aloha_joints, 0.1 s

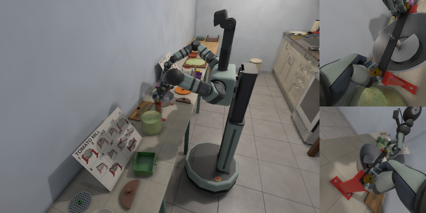R joints 125 31 38 94 15 -43 -102, 499 -118 945, 1 0 -100, -7 100 0, 21, tips 11 22 104, 20 56 105, 5 55 104, -8 34 51. L joints 129 33 48 119 39 12 -33, 496 110 946, 0 0 -100, -91 40 0, 21, tips 13 -22 104, 19 -56 105, 5 -55 105, -8 -34 50. Torso joints 702. Base. Camera 67 1083 1629, 32 -75 -57, -93 -36 -5
[2.260, 0.577, 0.844, 2.082, 0.683, 0.202, -0.573, 0.27, 0.013, -0.022, 0.104, 0.019, -0.056, 0.105, 0.005, -0.055, 0.105, -0.008, -0.034, 0.050, 2.185, 0.545, 0.666, 1.637, 0.262, -0.754, -1.784, 0.26, 0.011, 0.022, 0.104, 0.020, 0.056, 0.105, 0.005, 0.055, 0.104, -0.008, 0.034, 0.051, 0.702, 0.000, 0.000, 0.000]

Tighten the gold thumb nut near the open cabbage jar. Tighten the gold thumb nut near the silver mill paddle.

[2.219, 0.686, 0.819, 1.964, 0.482, -0.092, -1.134, 0.07, 0.013, -0.036, 0.100, 0.019, -0.050, 0.104, 0.005, -0.049, 0.103, -0.008, -0.034, 0.049, 2.228, 0.655, 0.714, 1.835, 0.336, -0.380, -1.435, 0.08, 0.015, 0.035, 0.101, 0.019, 0.048, 0.103, 0.005, 0.051, 0.103, -0.008, 0.034, 0.049, 0.700, 0.000, 0.000, 0.000]
